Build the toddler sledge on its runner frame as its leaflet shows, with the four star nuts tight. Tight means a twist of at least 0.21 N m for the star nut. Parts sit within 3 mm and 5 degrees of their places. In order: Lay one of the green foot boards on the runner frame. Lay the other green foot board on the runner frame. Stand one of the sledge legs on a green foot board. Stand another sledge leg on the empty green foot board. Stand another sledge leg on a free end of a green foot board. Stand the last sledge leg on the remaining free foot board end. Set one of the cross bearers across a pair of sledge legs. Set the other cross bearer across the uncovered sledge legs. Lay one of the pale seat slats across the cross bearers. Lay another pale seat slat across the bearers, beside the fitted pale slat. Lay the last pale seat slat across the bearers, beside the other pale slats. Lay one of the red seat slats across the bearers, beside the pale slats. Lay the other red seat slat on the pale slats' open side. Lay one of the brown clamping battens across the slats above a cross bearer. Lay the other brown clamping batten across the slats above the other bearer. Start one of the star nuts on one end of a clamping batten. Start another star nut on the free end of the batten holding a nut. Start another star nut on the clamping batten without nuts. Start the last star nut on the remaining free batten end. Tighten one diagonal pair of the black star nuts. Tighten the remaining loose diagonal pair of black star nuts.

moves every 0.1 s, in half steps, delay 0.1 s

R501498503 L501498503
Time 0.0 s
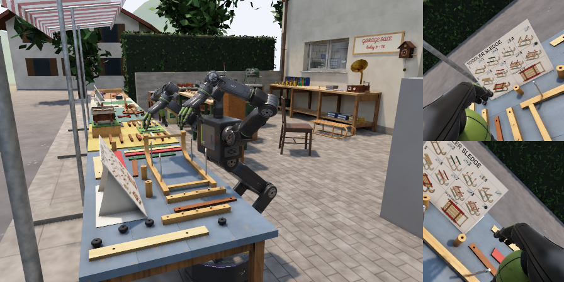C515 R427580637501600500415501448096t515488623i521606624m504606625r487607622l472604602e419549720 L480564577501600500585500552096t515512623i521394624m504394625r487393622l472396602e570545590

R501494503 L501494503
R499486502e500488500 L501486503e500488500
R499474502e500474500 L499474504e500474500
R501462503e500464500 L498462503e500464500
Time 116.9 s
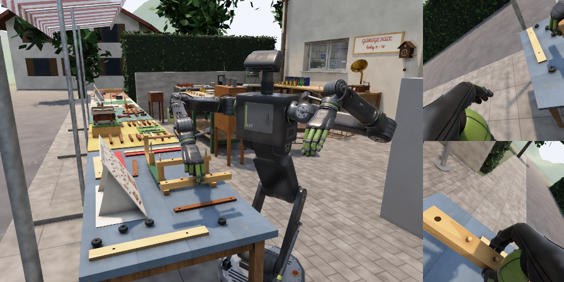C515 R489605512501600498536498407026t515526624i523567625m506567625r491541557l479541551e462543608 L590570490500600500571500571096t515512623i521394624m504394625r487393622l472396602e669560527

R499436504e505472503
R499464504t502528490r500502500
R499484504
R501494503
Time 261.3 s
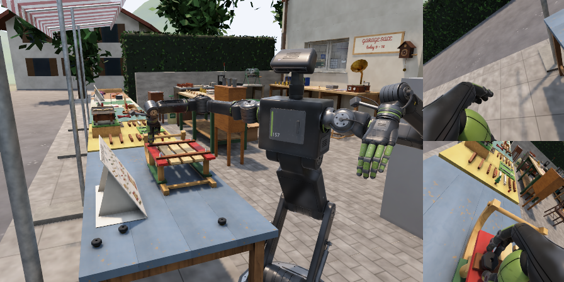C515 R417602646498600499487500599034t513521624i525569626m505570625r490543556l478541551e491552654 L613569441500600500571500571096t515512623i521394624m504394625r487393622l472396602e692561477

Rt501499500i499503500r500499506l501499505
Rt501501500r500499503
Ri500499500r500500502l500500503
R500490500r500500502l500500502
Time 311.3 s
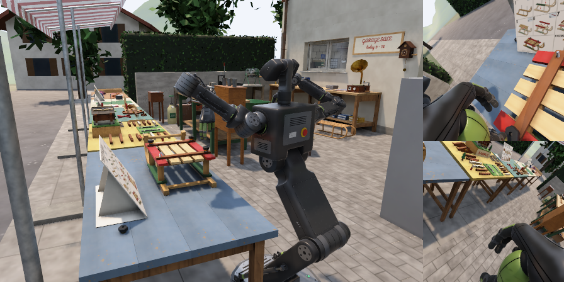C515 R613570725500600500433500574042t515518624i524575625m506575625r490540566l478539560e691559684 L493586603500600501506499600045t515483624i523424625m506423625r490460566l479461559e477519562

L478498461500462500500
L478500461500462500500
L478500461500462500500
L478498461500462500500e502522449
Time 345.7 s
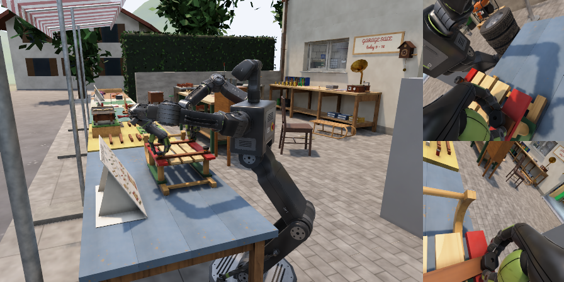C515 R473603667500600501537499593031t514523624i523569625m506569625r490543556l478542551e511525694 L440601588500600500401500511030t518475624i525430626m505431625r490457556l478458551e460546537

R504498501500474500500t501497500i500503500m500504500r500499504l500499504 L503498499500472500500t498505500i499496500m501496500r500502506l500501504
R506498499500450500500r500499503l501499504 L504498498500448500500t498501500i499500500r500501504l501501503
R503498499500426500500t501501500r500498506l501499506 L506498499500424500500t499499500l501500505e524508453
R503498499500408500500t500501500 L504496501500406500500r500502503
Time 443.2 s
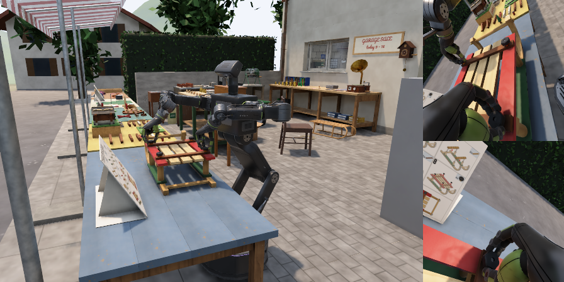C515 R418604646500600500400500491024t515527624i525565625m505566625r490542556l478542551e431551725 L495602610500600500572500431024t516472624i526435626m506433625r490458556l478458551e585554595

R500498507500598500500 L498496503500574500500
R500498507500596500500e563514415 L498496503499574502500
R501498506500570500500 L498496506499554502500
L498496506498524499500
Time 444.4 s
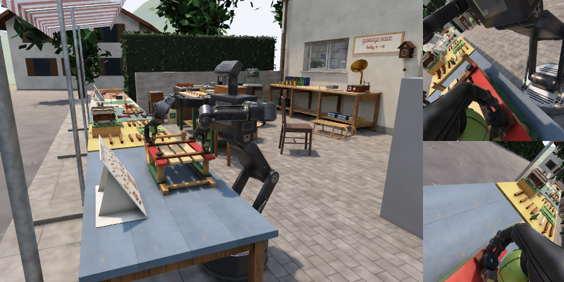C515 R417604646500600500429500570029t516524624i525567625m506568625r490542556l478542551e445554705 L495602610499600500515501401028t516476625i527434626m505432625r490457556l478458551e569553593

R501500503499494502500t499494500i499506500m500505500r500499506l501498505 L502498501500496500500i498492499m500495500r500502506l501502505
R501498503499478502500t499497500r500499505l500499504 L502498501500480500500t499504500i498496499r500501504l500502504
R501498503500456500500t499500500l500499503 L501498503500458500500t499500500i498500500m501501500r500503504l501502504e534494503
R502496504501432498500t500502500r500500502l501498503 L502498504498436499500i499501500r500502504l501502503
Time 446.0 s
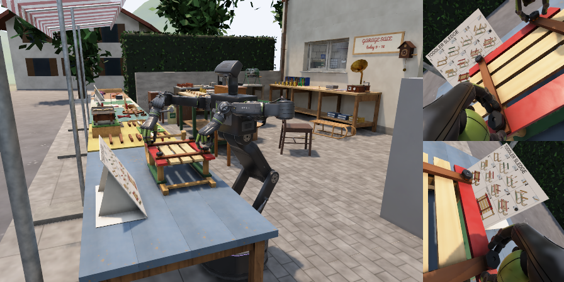C515 R418604646500600501468501405039t515520624i524574625m507574625r490540566l478539559e424555746 L495602611500600501590499544039t515480624i524426625m507426625r490460566l478461559e590551597

R500498500500416500500 L499496502499420497500
R499498502500412500500e509546451 L499496502501418498500
R501498503500410500500 L499498504501416498500
R502500504500406500500 L501500506501414498500e402462507
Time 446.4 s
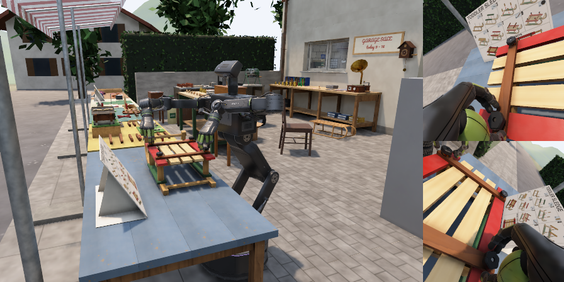C515 R418604646500600500530500405039t515520624i524574625m507574625r490540566l478539559e424564741 L495602610499600500550500587039t515480624i524426625m507426625r490460566l478461559e575543595

R502496501500416500500 L502498504499422497500
R503498502500452500500 L502498501499454497500
hold
R502496504501498503500
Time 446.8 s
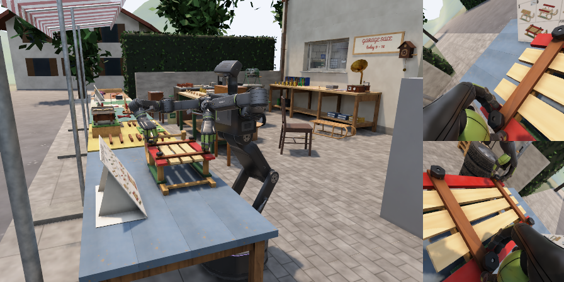C515 R418604646501600500576499435039t515520624i524574625m507574625r490540566l478539559e430565725 L494602610500600500501500600039t515480624i524426625m507426625r490460566l478461559e559537597

hold
hold
hold
hold
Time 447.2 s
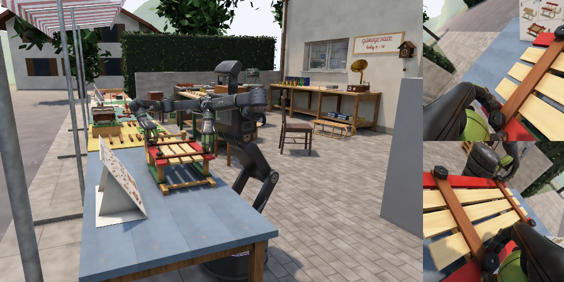C515 R418604646500600500576500435039t515520624i524574625m507574625r490540566l478539559e430564725 L495602610500600500500500600039t515480624i524426625m507426625r490460566l478461559e559537597

R501500503
R501500503 L499498502
hold
R501498503
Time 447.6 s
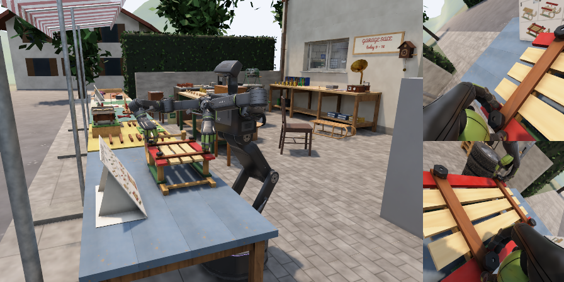C515 R418604646500600500576500435039t515520624i524574625m507574625r490540566l478539559e430564725 L495602610500600500500500600039t515480624i524426625m507426625r490460566l478461559e559537597

hold
Rt500502500i500498500m500498500 Lt500498500i500502500m500502500
R501496503t500505500i500495500m500495500 L503498502t500496500i500504500m500504500
R501496503500502500500 L506500502500502500500i500504500m500504500
R502496501t500505500i500495500m500495500 Lt500496500i500504500m500504500
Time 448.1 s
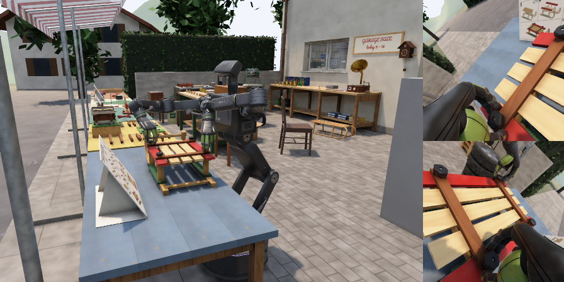C515 R417604646500600501576500435033t515523624i524571625m507571625r490540566l478539559e430564725 L495602610500600500500500600034t515478624i524428625m507429625r490460566l478461559e559538597

R502496501500504500500t500504500i500495500m500495500 L503498502500502500500t500497500i500504500m500504500
Rt500499500i500495500m500495500 L501498503500502500500t500497500i500504500m500505500
Rt500502500i499499500m500499500 L501498503500502500500t500501500i500504500m500499500
R501498506497502501500t501518495i498493498m499493497r500500499l501500499 L501498503500504500500t500491498i499504499m500504498r500500499
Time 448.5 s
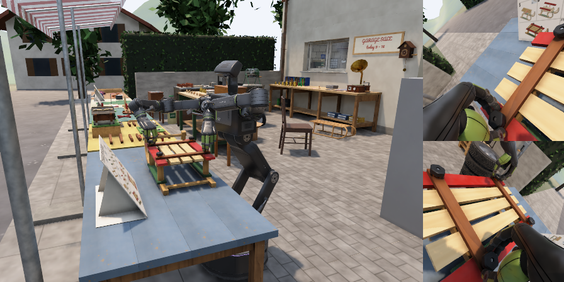C515 R417604646500600501575500434029t515523625i524567626m507567626r490540566l478539559e430564725 L495602610500600500502500600029t515475624i524432625m507432626r490460566l478461559e560538597

R501498506497504501500t503532489i498486495m499487494r500500497l501500497 L502498504500504500500t502476493i498510497m499511496r500500497l501499498
R501498503500514500500t504539484i498481493m499483492 L501498506500520500500t503464486i497516494m499517493
R501496503500526500500t505537484m499483492r500500497l501500497 L501496503499544502500t503465486i498517494m499517493r500500497l501499497
R502496504500542500500i497481493m499482492r500500497l501501498 L502496501501572503500t503465486i498519494m499518493r500500497
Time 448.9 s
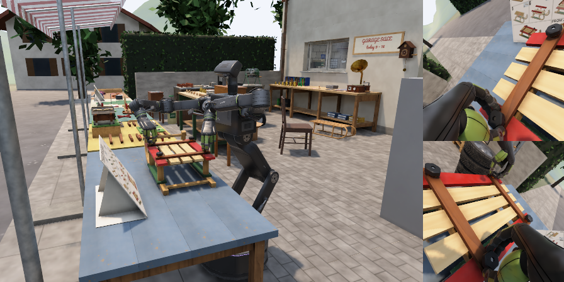C515 R417604646500600500570500428024t514527624i525566625m506566625r490540563l479539556e429565727 L495602610501600500513500599025t516473624i523433625m506433625r490460564l479460558e562539596

R502496504500556500500l500501498 L503498502499592502500t503465485r500500497l500500498e600534497
R503496502498562499500r500500497l500500498 L503498502499600502500r500500497l500500498
R502496504498562499500l500500498e484488549 L502498504499600502500r500500497l500500498
R503496502498560499500r500501497l500501498 L501498503499596502500
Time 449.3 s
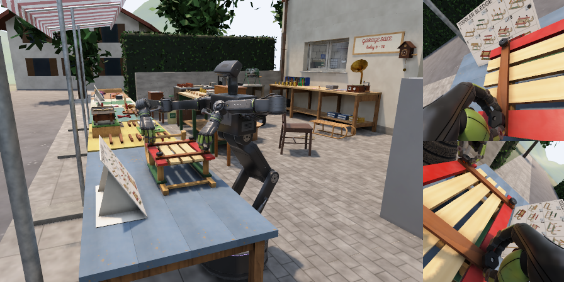C515 R417604646500600500535500406024t514527624i524566625m506566625r490540560l479540554e425566738 L495602610501600500572499569024t516472624i524433625m505434625r490460560l479460555e581546596

R502496501500556500500 L501498503501590503500r500499497l500499498
R501496503500552500500 L501498503501584503500
R501496503498552499500t507537484r500501498l500501499 L501496503499582502500
R501496503497552501500 L501498503499582502500r499499499l500499498
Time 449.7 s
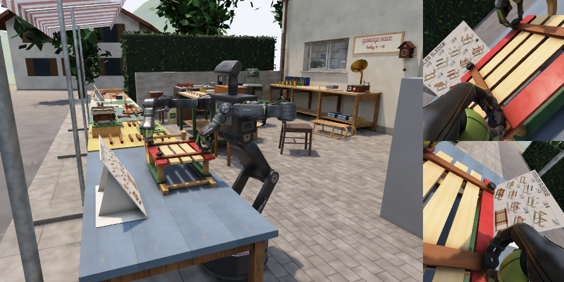C515 R417604646500600500495500400024t513527624i524566625m506566625r490541558l479541552e423562745 L495602610501600501599499511024t516472624i524434625m504434625r490459557l479459552e594554598

R502496501500552500500e502476497 L499498502499584502500
R502496501500554500500r499501499 L501496503499588502500e466510487
R502498501500556500500 L501498503499592502500t501466486r500498499
R502498501500560500500 L501498503499598502500
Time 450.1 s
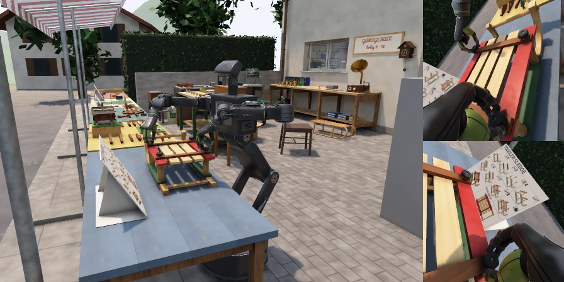C515 R417604646500600500457500410024t514527624i524566625m506566625r490542556l478542551e423557746 L495602610501600500587499450024t517472624i525434625m504434625r490458556l478458551e591555596

R502496501500564500500e510476466 L501498503499604502500
R502496501500566500500 L501498503499606502500
R502496501500558500500 L499496504500592500500
R501496503499534502500 L499496504500554500500
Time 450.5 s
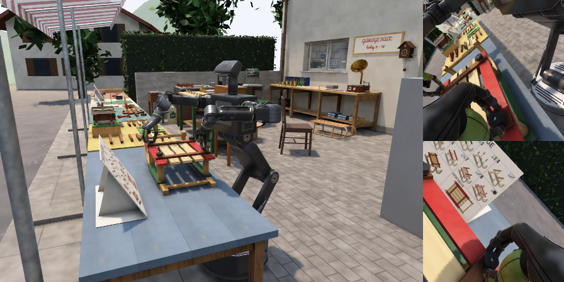C515 R418604646501600500421500439024t514527624i524566625m506566625r490542556l478542551e425553740 L495602610500600500529500404024t516472624i525434625m504434625r490457556l478458551e575555593

hold
R501496503500502500500t508537484i497481493r500501500
Lt500466485m501517492
Rt506525491i497487496m500488495 Lt499477492i498512496m501511495
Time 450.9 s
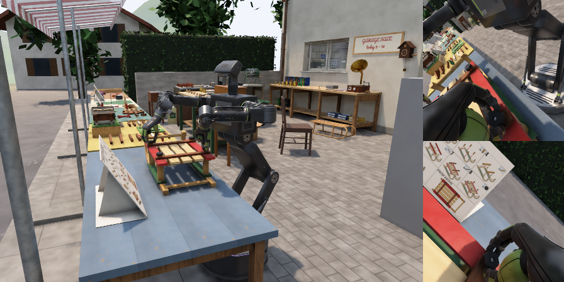C515 R418604646500600500415500447024t514527624i525566625m506566625r490543556l478542551e426553737 L495602610500600500514500401024t516472624i525434625m504434625r490457556l478458551e569555592

Rt501506499i499497499m500497499r500499500 Lt500494499i499503499m500503499
R501496503500498500500t499499500i500501500m500502500 L501496503500498500500t500501500i500498500m499499500
R501498503t499497500i501503500m500504500 L501496503500496500500t500503500i500496500m499496500
R501498503500498500500t500493500i500506500m500506500r500500501l500500501 Lt500506500i500494500m500493500r500501501l500500501
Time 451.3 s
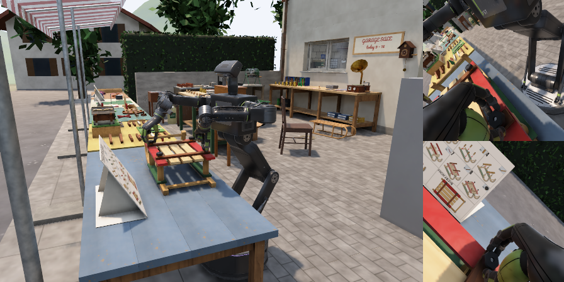C515 R418604646500600500416500446028t514525624i524568625m506568625r490542556l478542551e426553737 L495602610500600500515500401028t517475624i525432625m504433625r490457556l478458551e569555592

R501498503500496500500t501493500i500508500m500507500r500499502 L501498503498496499500t499507500i499493500m501493500r500502504l500501504
R499498504500494500500t501496500i499504500m500504500r500499506l501498505 L501498503498490499500t499505500i499497500m501496500l501503504
R499498504500488500500t501500500m500501500r500499504l500499503 L501498503500470500500t499501500m501499500r500502506l500501504e525496502
R501498503500480500500l500499502 L502498504500446500500m501500500r500500504
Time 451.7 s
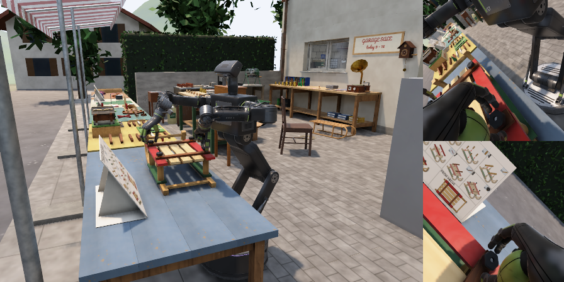C515 R417604646500600500418500443041t514518624i524575625m506574625r490541560l478540554e426553737 L495602610500600500522500402041t516481624i524426625m505426625r490459560l478460554e570555593

R501498503500468500500r500500502l501498503 L503498502500422500500r500500504l500500502
R501498503500460500500 L503498502500408500500r500500502
R501498503500458500500r500500502 L502498504500404500500r500500502l501500502
R499498504500458500500r500500502l500500502e494506520 L499496504501406498500r500500502e558498517
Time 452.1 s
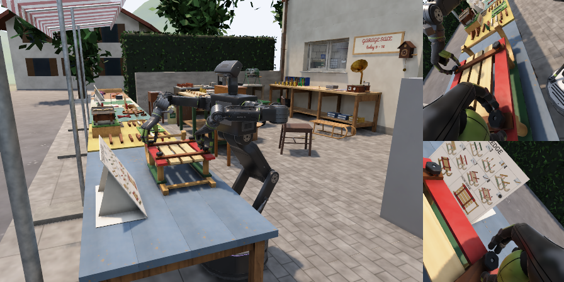C515 R418604646500600500435500424040t515520624i524574625m506574625r490541563l479538558e425555741 L495602610500600500573500431040t515481624i524426625m506426625r490459564l478460557e584556594

R499498504500460500500r500500502 L498496506501410498500l500500502
R498498503499462502500r500500502l500501501 L498496506500414500500r500501501
R501500503500462500500 L499498504500416500500
R501498503500462500500 L501498503500416500500l501501501
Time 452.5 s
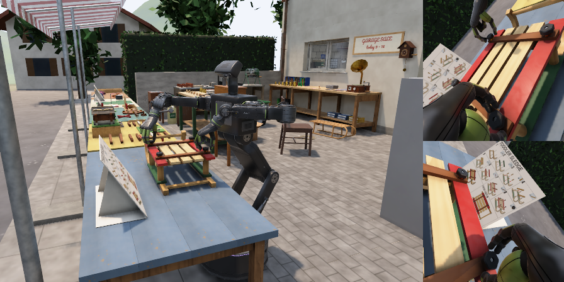C515 R417604646500600500460500408040t515520624i524574625m506574625r490541565l479539559e424556745 L495602610501600500600499490040t515480624i524426625m506426625r490460566l478460559e594556597

R499498502498462499500 L501498503500414500500
R501498503498460499500 L498496503500410500500e459472490
R501498503500460500500 L498496503501406498500
R499498504500458500500 L498496503501404498500
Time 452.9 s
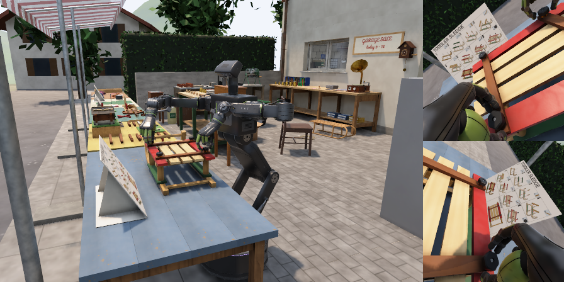C515 R417604646500600500488500401040t515520624i524574625m506574625r490541566l479539559e423560746 L495602610500600500585500552040t515480624i524426625m506426625r490460566l479461560e590554596

R501498503500466500500 L499498502498424499500
L499498502498462499500
R503498502499496502500
R503496502
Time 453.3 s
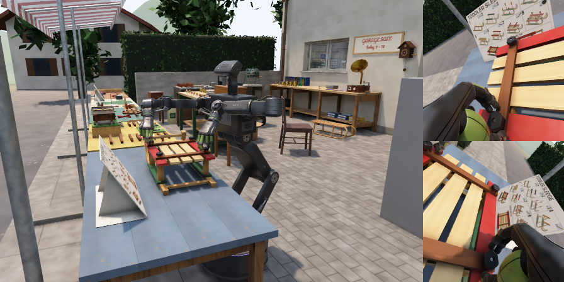C515 R417604646501600500507500400040t515520624i524574625m506574625r490541566l479539559e423562744 L494602610499600500555500583040t515480624i524426625m506426625r490460566l479461560e577548594

hold
hold
R501498503t500505500i500495500m500495500 L501498503t500495500i500505500m500505500
L503500502500502500500
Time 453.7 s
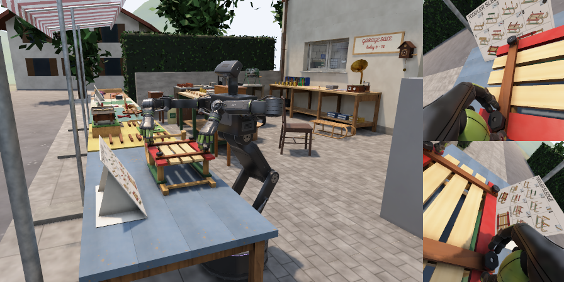C515 R417604646500600500507500400039t515520624i524574625m506574625r490541566l479539559e423562745 L495602610500600500555500583040t515480624i524426625m506426625r490460566l479461560e577548594

R502498504500502500500t500505500i500495500m500495500 L503498502500504500500i500505500m500505500
Rt500504500i500495500m500495500 Lt500496500i500505500m500505500
Rt500501500i500495500m500495500 L501498503500502500500t500496500i500504500m501500500
R501498503500502500500i500499500m500499500e501492496 L501498503500502500500i499500500
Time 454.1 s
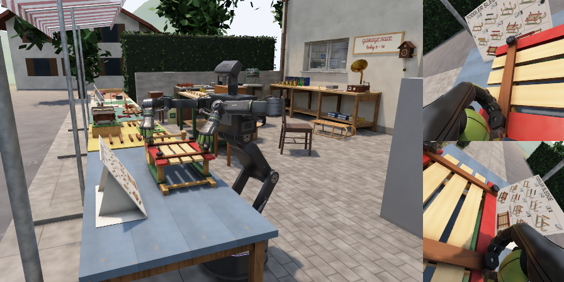C515 R418604646500600500506500400029t515524625i524568626m506568625r490541566l479539559e423562745 L495602610500600500557500582029t515475624i524432625m506431626r490460566l479461560e578548594

Rt502515496i499494498m500494497r500500499l500500499 L501498503500504500500t500493498i499503499m500505498e502496501
Rt503530490i498488496m499488495r500500497l501500497 L501498503500508500500t501480494i499510497m499512496r500500497l500500498
Rt505538485i498482494m499483493 L501498503500524500500t502475491i499514496m499515495l501500497
R501496503500498500500t505536485m499483493r500500497l501501497 L501498503500548500500r500500497
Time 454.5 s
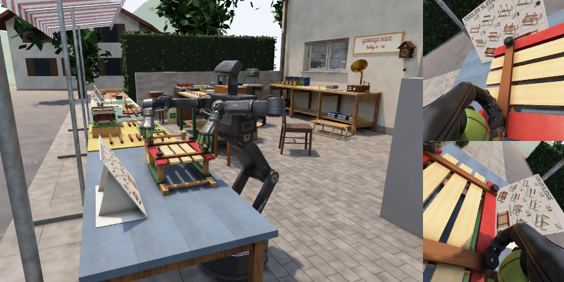C515 R418604646500600500505500400025t514527624i524567625m506567625r490541564l479539557e423561745 L495602610500600500561500579025t516473624i524434625m506432625r490460565l479461559e579548595

Rt505536485i497481494m500482493r500500497l501500498 L502498504499572502500t502475491r500500497l501499497
Rl500500498 L502498504499588502500r500500497
R502496501500502500500r500500497l500500498 L501498503499590502500t502473491i498513496m500514495r500500497l500500498
Rl500500498 L501498503499586502500t502469488i498516495m499517493r500500497l500500498
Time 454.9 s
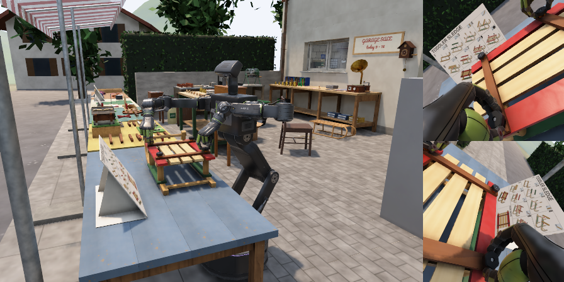C515 R418604646500600500506500400024t514527624i523567625m507566625r490540560l479539555e423561745 L495602610501600500594499535025t516473624i524434625m506432625r490460561l479460555e590554596

R501498503500502500500 L501498503499584502500t503465485i497518494m499518492l500500498
Rm499483492r500501498l500501498 L500498500499584502500m499519492r500499498l500499498e494496498
R501496503500502500500 L500498500499586502500r500499498l500499498
L500498500499590502500m500518493
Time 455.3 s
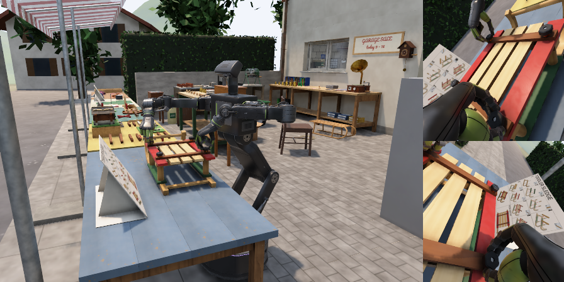C515 R418604646500600500505500400024t514527624i523566625m507566625r490541558l479540552e423561745 L495602610501600500597499474024t517473624i523434625m505433625r490460558l479460553e594556597

R501498503500502500500t506536484r499501499l500501499 L499498502499592502500
L499498502499596502500t501465485r499499499l500499499
R501496503500502500500 L499498502499598502500
Rr500501499 L499498502500598500500e410488488
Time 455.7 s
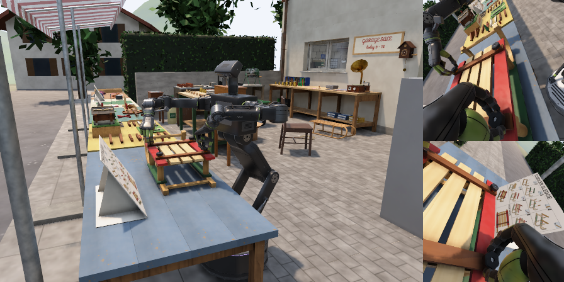C515 R418604646500600500504500400024t514527624i523566625m507566625r490542557l478541551e423561745 L495602610500600500558500419024t518473624i523434625m505434625r490459557l478459551e583555594

R501498503498502499500 L499496502500582500500t500465485m500517492r500498499
L498496503498546499500
L498498503498516499500
hold
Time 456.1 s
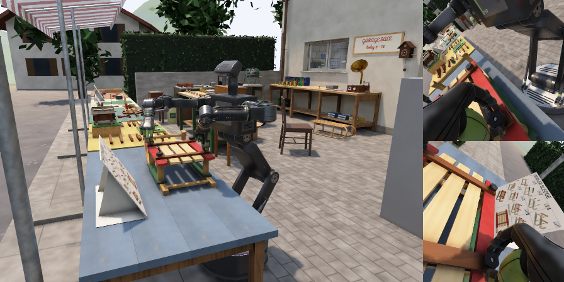C515 R418604646501600500503500400024t514527624i523566625m507566625r490543556l478541551e423561745 L495602610500600500515500401024t518473624i523434625m506434625r490457556l478458551e569554593

hold
Rt504523493i499488497m499489496 L499496502t499478493i499511497m500511496
R501496503500498500500t501504499i500498499m500498499 L499498502498498499500t500496499i500502499m500502499
Rt500498500i500502500m500502500 Lt500502500i500498500m500498500
R499498502500498500500t500496500i499504500m500503500 L501498503498498499500t500504500i499496500m500497500
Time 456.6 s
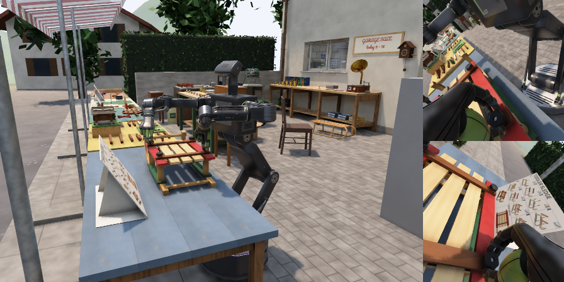C515 R418604646501600500504500400027t514526624i524567625m506567625r490543556l478541551e423561745 L495602610500600500515500401026t518474624i524433625m506432626r490457556l478459551e569554593

Rt500492500i499507500m500507500r500499501l500499501 L501498503498496499500t499508500i499493500m500493500r500501501l500501501
R501498503500496500500i500506500r500497503l501498503 L501498503500492500500t497508500i500493500r500501502l501503503
R502498504500492500500t501497500i501503500m500504500r500498506l501498505 L503496502500472500500t497504500i500497500m500497500r500502506l500501504
R502498504500488500500i501500500r500500505 L503498502498446499500t498500500r500501504l500501503
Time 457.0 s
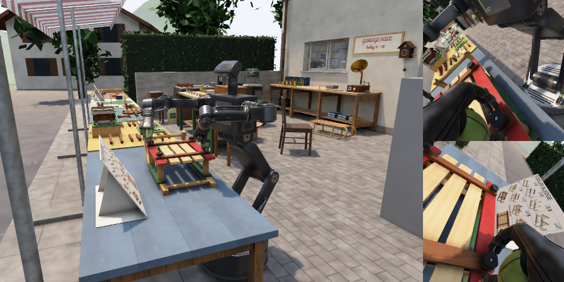C515 R417604646501600500506500400041t514518624i523574626m506574625r490540558l478540553e423561745 L494602610500600501521501402041t517481624i523425625m506426626r490458557l479461553e570554593

R502498504499480502500t501501500r500500503 L503498502498422499500i500501500l500500505
R502498501499472502500r500500502l500500502 L502498504500406500500r500500502e578504513
R502496501500470500500t500501500r500500502 L502496504500400500500l501500504
R501498503500472500500r500500502l500500502 L501496506500404500500r500500502
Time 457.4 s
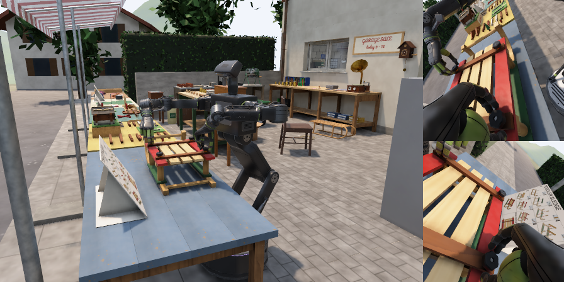C515 R418604646500600500523500403040t515519624i524574626m506574625r490540563l479539557e424563743 L495602610500600500573499432040t515481624i523426625m506426626r490459562l478461558e583555594

R499500504500474500500r500500502 L499498504500410500500r500500502
R499498504500474500500r500500502l500500502 L499498504502414501500r500500502
R501496503500476500500 L499498504503416499500r500500502e513492506
R502498501500476500500 L499496504501416498500r500500502
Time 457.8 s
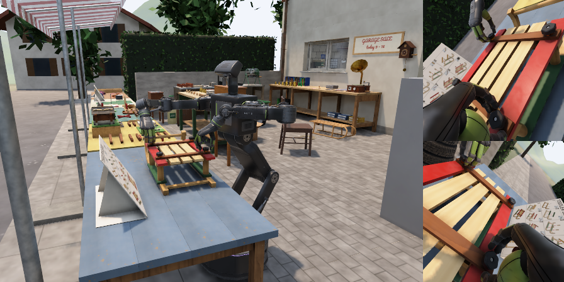C515 R417604646500600500541500409040t515520624i524574626m506574625r490540565l478539559e425565739 L495603610500600500600500491040t515481624i523426625m506426626r490459564l479461560e594557597

R501498503500476500500 L499496504500416500500
R501498503502474501500 L499498504500412500500
R501500503502474501500 L498498503501406498500
R501498503500472500500 L499496502499402497500
